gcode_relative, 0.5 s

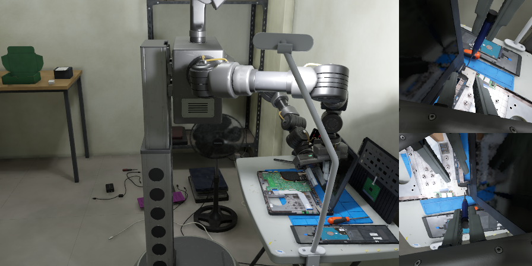R 523 -250 158, 6 -7 -100, 99 11 5, 11. L 513 -188 98, 23 -78 -58, -96 -29 1, 27. Base. Camera 0 -1473 803, 4 93 -36, 100 -4 1

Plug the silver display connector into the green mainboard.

T1 G91 G1 X-22.8 Y5.9 Z15.0 A1.6 B0.7 C-8.1 S0.3
T2 G91 G1 X-2.2 Y67.0 Z-8.6 A19.5 B5.4 C1.1 S27.2
